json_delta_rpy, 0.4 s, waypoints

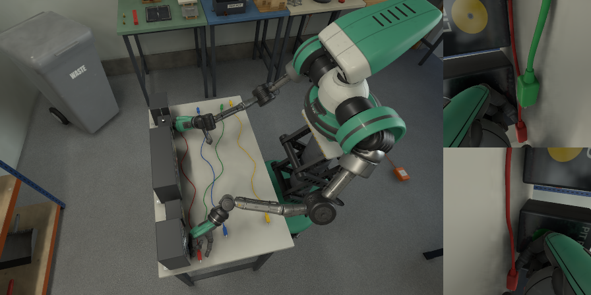R 662 -264 833, 18 -80 -57, 98 21 1, 20, tips 15 22 125, 15 72 125, 6 44 75, -10 40 66, -21 39 60. L 662 380 832, 16 80 -57, -98 21 1, 20, tips 15 -22 124, 15 -71 125, 6 -43 74, -10 -40 66, -21 -39 59. Base. Camera 620 569 1801, -12 -55 -83, -98 21 0

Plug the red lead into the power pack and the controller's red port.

{"right": {"position": {"x": -0.2, "y": 0.2, "z": -1.0}, "grip": 0.15, "thumb": {"thumb_x": -0.1, "thumb_y": 6.0, "thumb_z": 0.0}, "index": {"index_x": 0.0, "index_y": -4.0, "index_z": 0.0}, "middle": {"middle_x": 0.0, "middle_y": 0.0, "middle_z": 0.1}, "little": {"little_x": 0.2, "little_y": 0.0, "little_z": 0.1}}, "left": {"position": {"x": 0.4, "y": 0.7, "z": -0.8}, "rotation": {"roll": -0.2, "pitch": 0.0, "yaw": 0.0}, "grip": 0.16, "thumb": {"thumb_x": 0.0, "thumb_y": -5.0, "thumb_z": 0.0}, "index": {"index_x": -0.4, "index_y": 3.6, "index_z": 0.0}, "middle": {"middle_x": 0.0, "middle_y": 0.0, "middle_z": 0.1}, "ring": {"ring_x": 0.0, "ring_y": 0.0, "ring_z": 0.2}, "little": {"little_x": 0.2, "little_y": 0.0, "little_z": 0.0}}, "base": {"forward": 0.1, "left": 0.1, "turn_left": 0.0}}
